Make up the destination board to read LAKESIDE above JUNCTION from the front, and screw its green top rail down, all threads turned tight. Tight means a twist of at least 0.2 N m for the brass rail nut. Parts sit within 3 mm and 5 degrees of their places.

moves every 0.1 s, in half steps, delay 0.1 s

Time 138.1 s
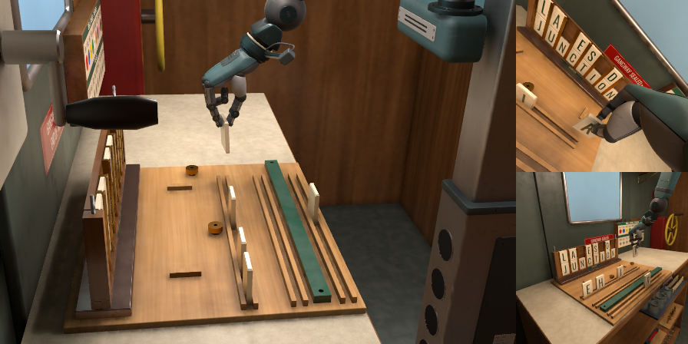C526 R485614535500600502401500486000t515536624i517554626m506545563e550481546

B488500500
B475500500
B461500500
B450500500
B442500500
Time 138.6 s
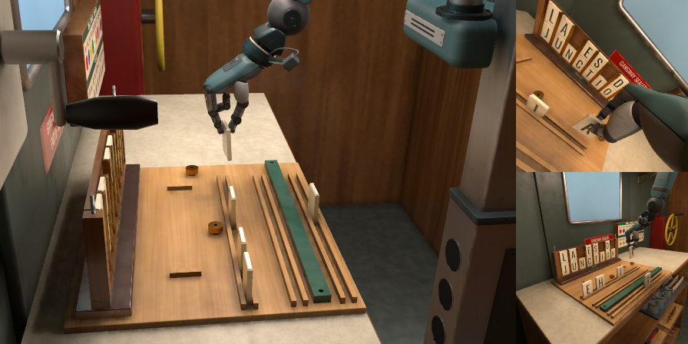C526 R487614520500600502401500486000t515536624i517554626m506545562e553481532

B436500500
B434500501
B434500501
Rt502508498 B438500501
B444500500
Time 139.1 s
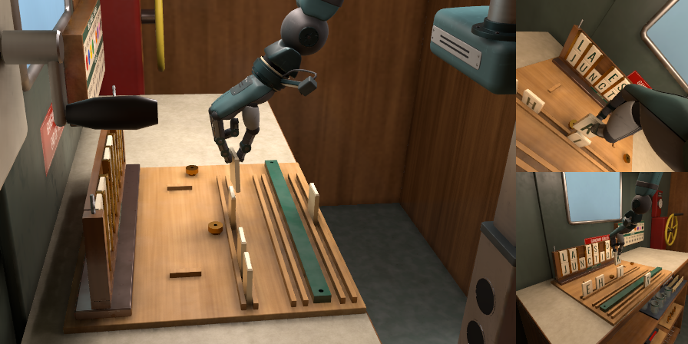C526 R491614490500600502401500485000t515536624i517554626m506545562e557481506

B453500500
B465500500
B478500500
hold
hold
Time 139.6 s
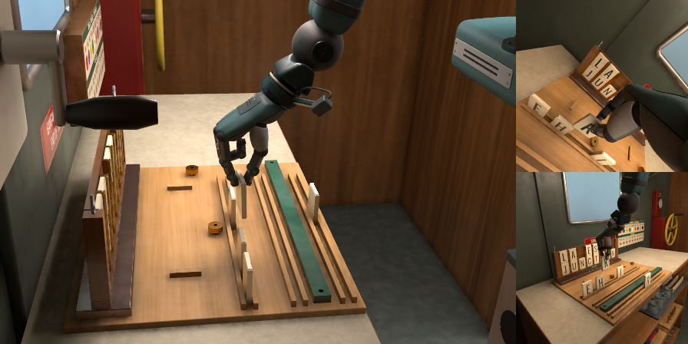C526 R494614471500600502401500485000t516536624i517554626m506545562e560481483

hold
hold
hold
R480486500
R455470502499502501500
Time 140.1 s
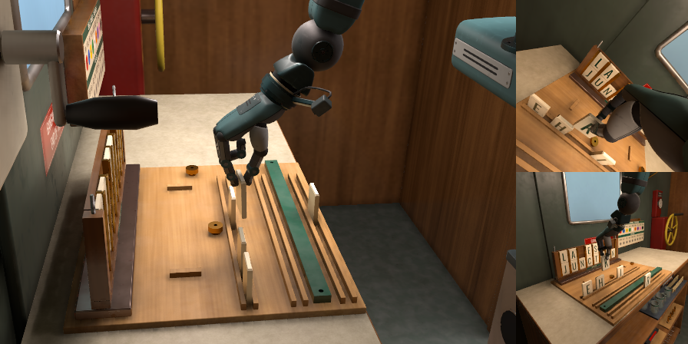C526 R494614472500600502401500485000t516536624i517554626m506545562e560481484

R428454501
R414444498500502503500
R405438498
R404438499500502503500
R404438499499502504500
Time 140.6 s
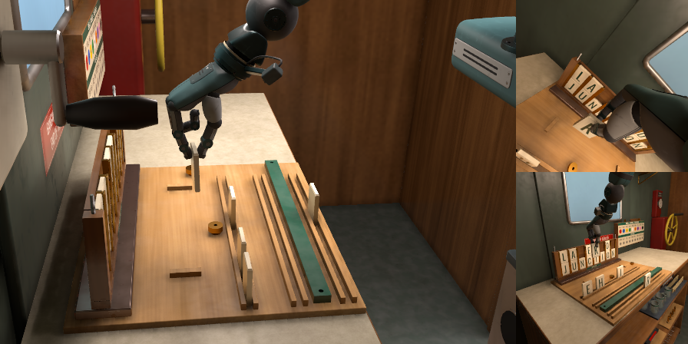C526 R471599471498600501401499487000t516536624i517554626m506545562e559482485

R401440499
R398456496500500503500
R398474493500500503500
R414492492
R438502494
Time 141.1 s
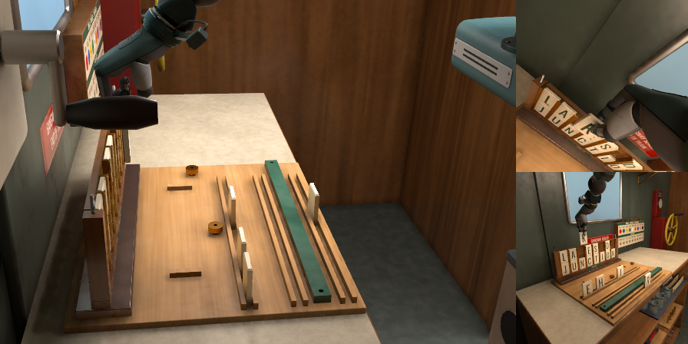C526 R448590470497600501401497488000t516536624i517554626m506545562e554491485

R468510495t502509497
R490512498
R500510500
R501508501
hold
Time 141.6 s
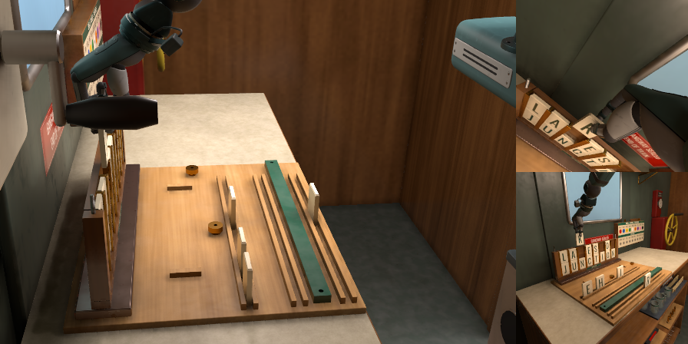C526 R442592469496600501401496488000t516536624i517554626m506545562e550500484

R500502500
hold
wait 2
R500502503
R499506504499502501500
R496510501
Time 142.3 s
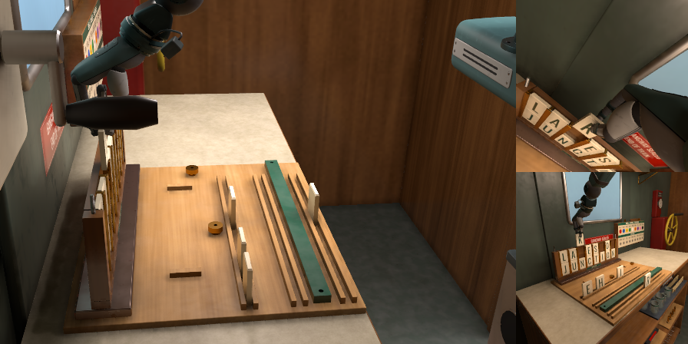C526 R442593470496600501401496488000t516536624i517554626m506545562e550501484

R493510499
R496510499
R500510500
R501508501
R501508501
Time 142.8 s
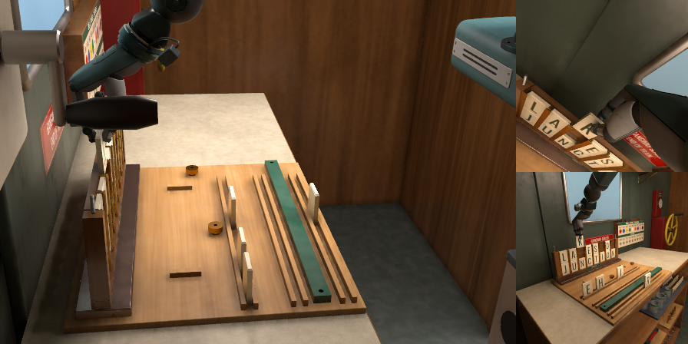C526 R441596470496600501401496489000t516536624i517554626m506545562e549504484

hold
R500502500
hold
hold
R501516499
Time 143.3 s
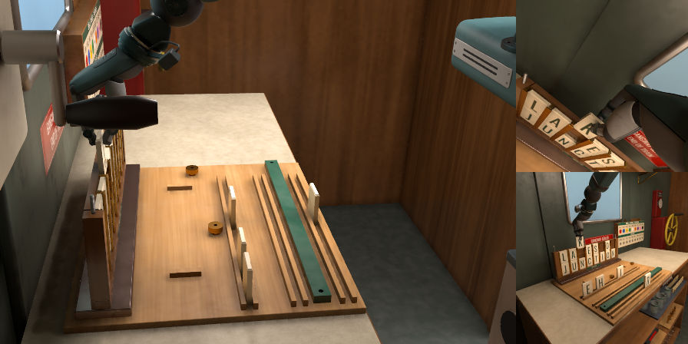C526 R441597470495600501401496489000t516536624i517554626m506545562e549504484

R503532500t501506498i500493497
R503542500t501502499i500498499
R500536500t500499500i500501500
R500522500t500497500i500503500
R503502500t500495500i500505500
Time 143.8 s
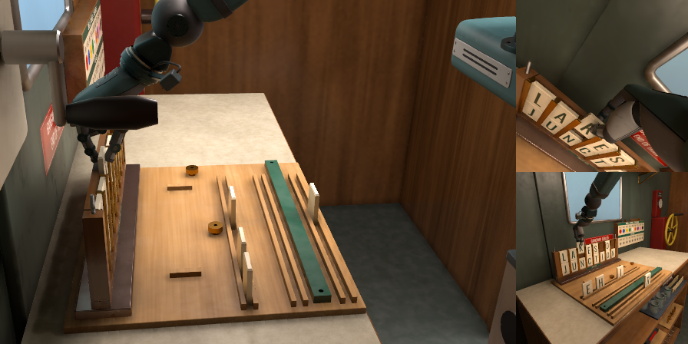C526 R441605470496600501401496489001t516535624i517555626m506545562e548509484

R513480507500502500500t500492500i499511500m500499505
R527468516t500495500i499508500m500499504
R552472530500504500500t500498500m500499508
R576490543500506500500t499501500i499501500m500500505
R590510552504504499500m500501504
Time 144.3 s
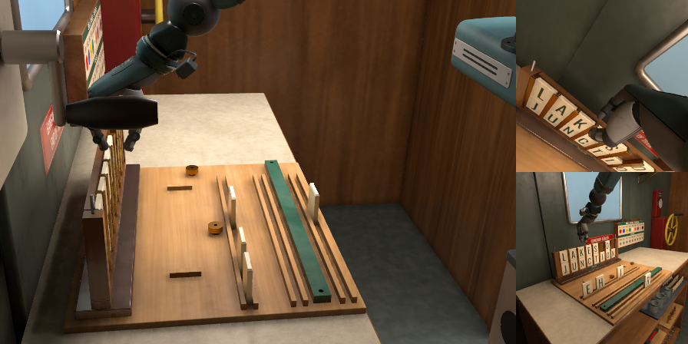C526 R448600474495600501401495491011t516528624i516565625m506544569e550500485

R590526552507500499500m500500502
R586540548510494496500m500500502
R582552546511492497500m500500502
R579558546511492497500m500500502
R579558546511492497500
